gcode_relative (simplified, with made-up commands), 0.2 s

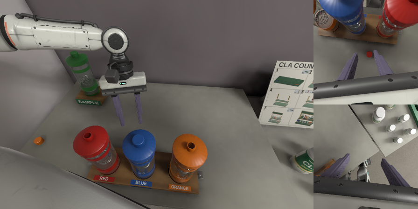R 368 -308 277, 1 1 -100, -50 -86 -1, 100. L 365 209 123, -24 -15 -96, -50 87 -1, 50. Base. Head 21 48. Camera 143 28 509, 63 24 -74, 36 -93 0

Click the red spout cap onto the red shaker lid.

T2 G91 G1 X-1.4 Y9.2 Z-42.5
